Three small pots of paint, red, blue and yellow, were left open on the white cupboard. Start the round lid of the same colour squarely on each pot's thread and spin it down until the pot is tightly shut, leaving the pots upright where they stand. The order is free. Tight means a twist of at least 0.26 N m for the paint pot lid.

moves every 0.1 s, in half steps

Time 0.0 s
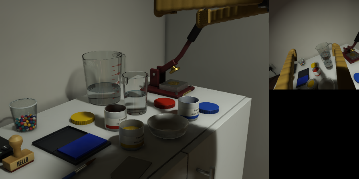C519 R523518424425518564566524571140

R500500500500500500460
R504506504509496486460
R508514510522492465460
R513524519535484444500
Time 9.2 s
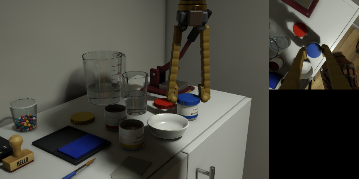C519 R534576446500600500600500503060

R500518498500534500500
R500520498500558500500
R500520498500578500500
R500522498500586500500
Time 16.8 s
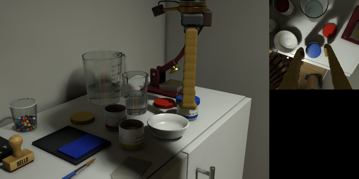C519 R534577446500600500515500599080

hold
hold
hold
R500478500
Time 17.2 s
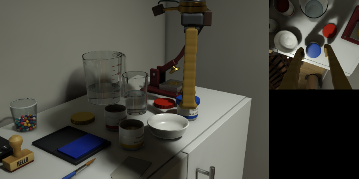C519 R534577446500600500515500599080

R498460502500496500500
R491458516500480500500
R482464531500460500500
R472476547500440500500
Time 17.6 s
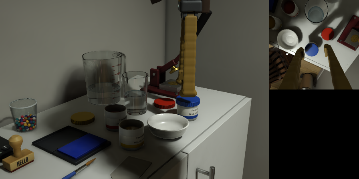C519 R533570448500600500505500600080

R463486558500424500500
R463500562500418500500
R463508562502418500500
R470524551502418500500
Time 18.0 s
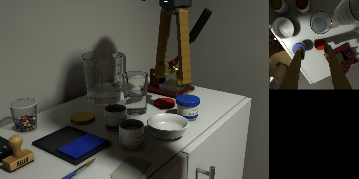C519 R524568463500600500443500582080

R478532537500420500500
R489532521500436500500
R496526510502456502500
R498512502502478502500
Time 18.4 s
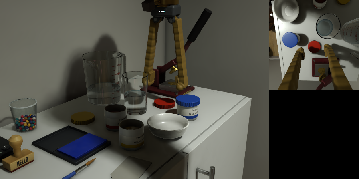C519 R521575468500600499411500546080

R500504500
hold
hold
R500522500
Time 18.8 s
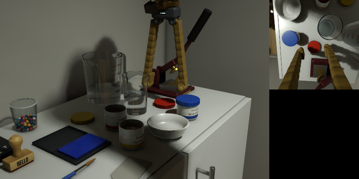C519 R521575468500600500410500543080

R500544500
R500552498
R500546500
R500532500
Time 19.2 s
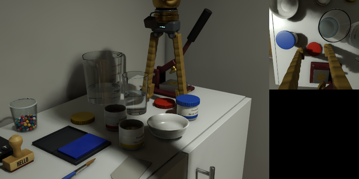C519 R521586468500600500410500543080

R500518500
hold
hold
R500500500502498500467
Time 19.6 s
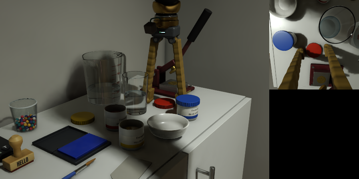C519 R521588468500600500410500543080

hold
R500500500500500500500
hold
R500500500
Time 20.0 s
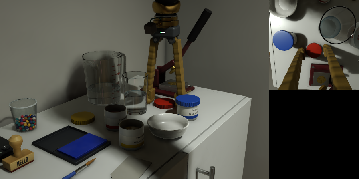C519 R521588468500600500410500543070

hold
hold
hold
hold
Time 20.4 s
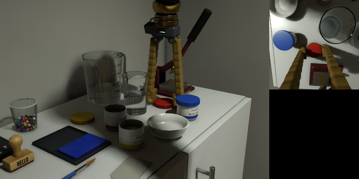C519 R521588468500600500410500543062

hold
hold
hold
R500482500
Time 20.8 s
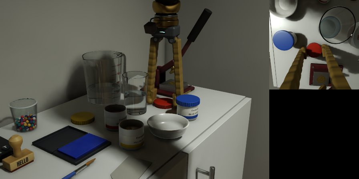C519 R521588468500600500410500543061

R500462500
R500448500
R500442498
R500434498
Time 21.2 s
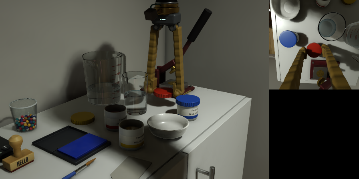C519 R521579468500600501410499543060

R500428500500496498500
R498422500498478498500
R494424500498454500500
R486430499500432500500
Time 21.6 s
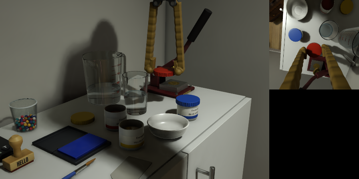C519 R520561468500600500403500526060

R476436499500418500500
R460456490500410500500
R445478479498406500500
R440492467500406498500
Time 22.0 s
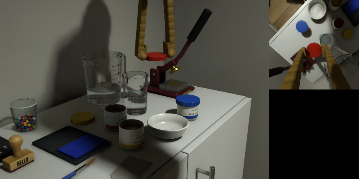C519 R512551466500600500408500460060

R444498459500406500500
R452498458500416502500
R464500464498434502500
R479500477498458500500
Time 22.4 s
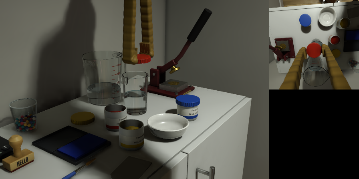C519 R501551457500600501449501414060

R492498490500482500500
R498498498
hold
hold
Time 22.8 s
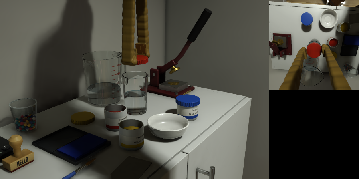C519 R500551456500600500456501410060

R496498492500486500500
R491500480500464500500
R486500465500440500500
R482500453500418500500
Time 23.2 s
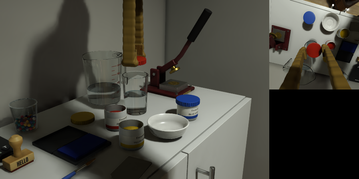C519 R498551452500600501481501402060

R481502445498408500500
R479504441498406500500
R477512441502406500500
R479520443504408502500
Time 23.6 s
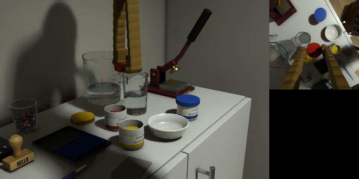C519 R493553439500600501550501414060

R478528449508410502500
R484540461512412505500
R487550471514414505500
R491548482516416503500
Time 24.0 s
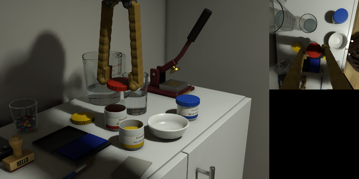C519 R489562430495600508593508465060

R494542490518418501500
R496536496516426501500
R498530500514442499500
R498526502510464498500
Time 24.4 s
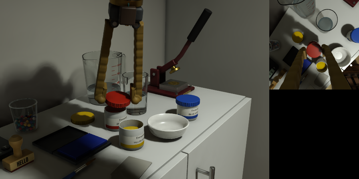C519 R488570429488598516598508520060

R496524504504484500500
R496520508
R494510510
R494504510496500496500
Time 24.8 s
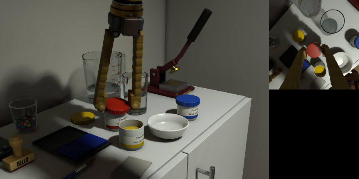C519 R487574430487598516596508527060

R494502508490500492500
R496504506487500489500
R496502506485500489500
R498504504485502489500
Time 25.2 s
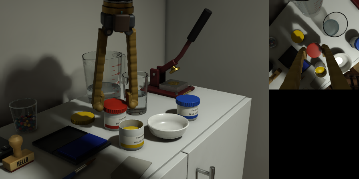C519 R486575432493599509596504527060

R500504502487502489500
R500508500490500492500
R500510500
R500506500
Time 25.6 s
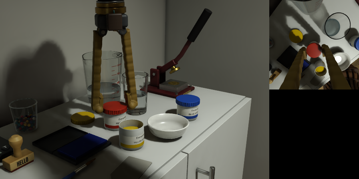C519 R486576432500600500597500526060

R500506500
hold
hold
R500512498500516500500
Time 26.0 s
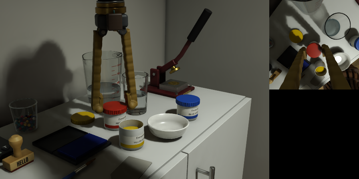C519 R486576432500600500597500526060

R500518498500534500500
R500520498500558500500
R500522498500578500500
R500522498500586500500
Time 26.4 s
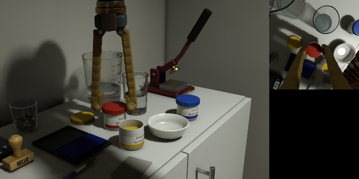C519 R486576432500600500599500485060

R500522498500588500500
R500524498500588500500
R500524498500588500500
R500524498500590500500
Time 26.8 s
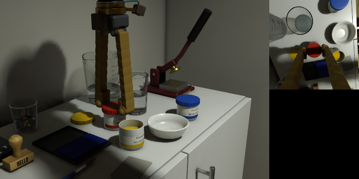C519 R486576432500600500569500427060

R500526498500590500500
R502526498500588500500
R502526498500588500500
R502528498500588500500
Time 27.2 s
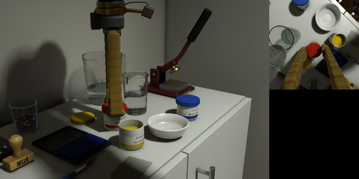C519 R486577432500600500508500400060

R502528498500588500500
R502528498500590500500
R502530498500590500500
R502530498500588500500
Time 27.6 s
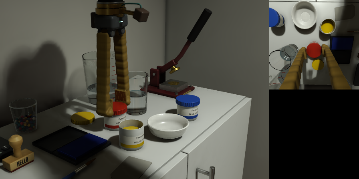C519 R486577432500600500451500413060

R502530498500588500500
R502532498500590500500
R502532498500590500500
R502532498500588500500
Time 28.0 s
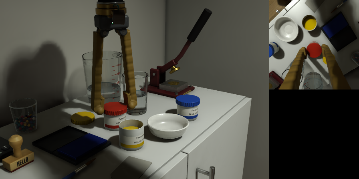C519 R486577432500600500405500470060

R502534498500588500500
R502534498500588500500
R502534498500588500500
R502536498500590500500
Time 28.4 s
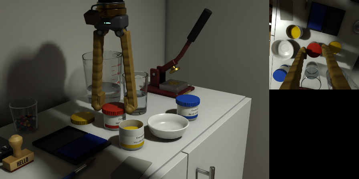C519 R486577432500600500406500535060

R502536498500590500500
R502536498500586500500
R502538498500576500500
R502538498500564500500
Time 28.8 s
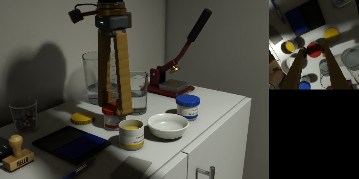C519 R486577432500600500440500580060

R502540496500552500500
R502540496500544500500
R502544496500542500500
R502546496500540500500
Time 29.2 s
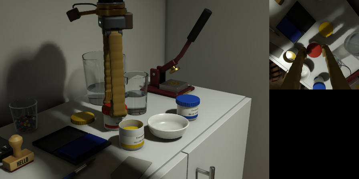C519 R486577432500600500477500597060

R502548496500536500500
R504546496500530500500
R502538496500518500500
R502528498500508500500
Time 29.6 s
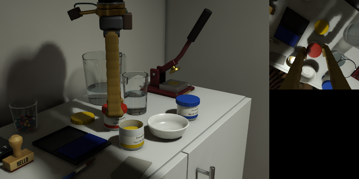C519 R486577432500600500497500600060

R502526498
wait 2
R502514498
R500504500
R500500500
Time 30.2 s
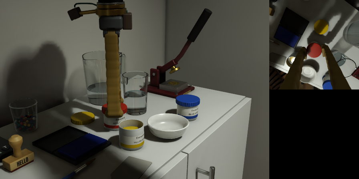C519 R486577432500600500498500600060

R500500500500500500519
hold
hold
hold
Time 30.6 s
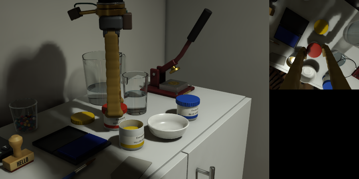C519 R486577432500600500498500600061

hold
hold
hold
hold
R500480500
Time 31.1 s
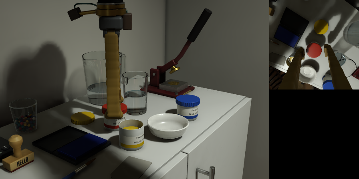C519 R486577432500600500498500600080

R500462502500496500500
R493460512500478500500
R485468519500454500500
R473476529500432500500
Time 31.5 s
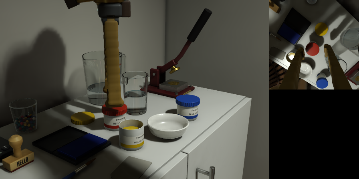C519 R485570434500600500486500599080

R464484532500418500500
R456492532500412500500
R453498526500410500500
R451504520500410500500
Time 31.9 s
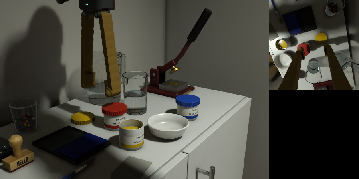C519 R475567441500600500424500565080

R449512512500410500500
R454518506500410502500
R464524502500410502500
R474528499502416502500
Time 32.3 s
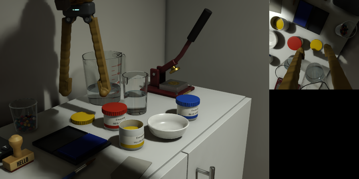C519 R465571443501600499400501502080

R486524497502434502500
R494518500500454500500
R498510500500478500500
hold
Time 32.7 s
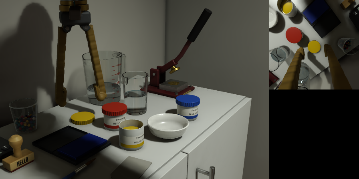C519 R463576443500600500406500466080

hold
hold
R502522500
R502544498
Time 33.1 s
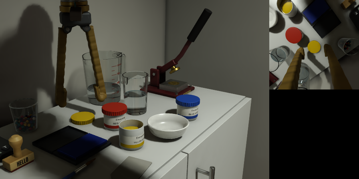C519 R463577443500600500406500466080

R500552498
R500546500
R500534500
R500518500
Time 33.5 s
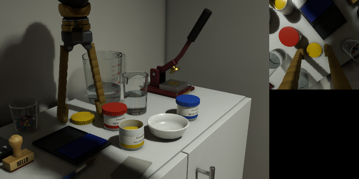C519 R464587443500600500406500466080

hold
R500500500
R500500500500500500468
hold
hold
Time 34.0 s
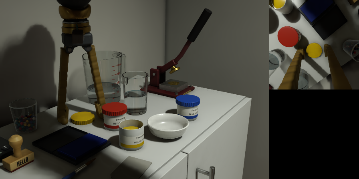C519 R464588443500600500406500466080

hold
hold
hold
hold
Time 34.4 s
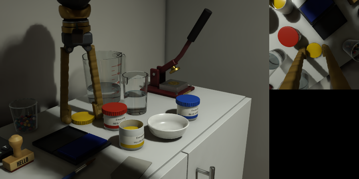C519 R464588443500600500406500466062

hold
hold
hold
hold
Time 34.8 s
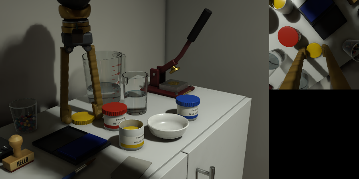C519 R463588443500600500406500466061

hold
hold
hold
R500482500
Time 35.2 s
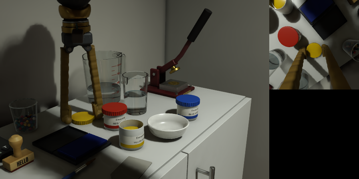C519 R464588443500600500406500466061

R500464498500496500500
R500452494500478500500
R501454486500458500500
R503454474500440500500
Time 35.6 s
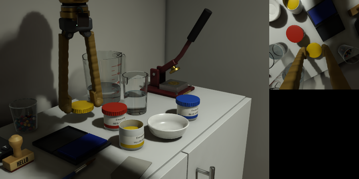C519 R464578440499600500416500446060

R508456460500424500500
R512464451498416498500
R517470445498414498500
R521478443498412498500
